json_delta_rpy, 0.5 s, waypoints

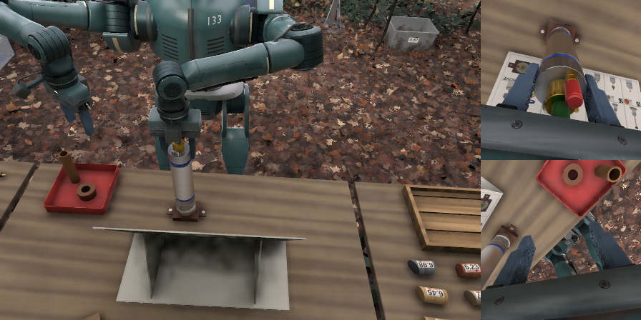R 398 -254 1045, 0 1 -100, -61 -79 -1, 67. L 454 -6 1010, -1 1 -100, 1 100 1, 53. Base. Camera 1058 124 1633, -69 2 -73, -1 100 4

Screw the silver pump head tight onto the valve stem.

{"right": {"position": {"x": -0.1, "y": -0.2, "z": 0.0}}, "left": {"position": {"x": 0.3, "y": -0.5, "z": -0.1}, "rotation": {"roll": -0.6, "pitch": 0.2, "yaw": -63.8}, "grip": 0.39}}
